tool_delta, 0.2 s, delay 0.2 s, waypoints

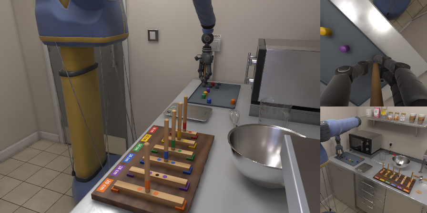R 304 432 1563, 1 100 -2, -32 2 95, 0, tips 0 -12 176, 15 10 178, -15 8 178. Base. Camera 498, 0 38 93, 100 0 0

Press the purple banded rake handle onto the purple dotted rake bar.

R509488424501500501500t500504498i500494498m500496499 B500500500
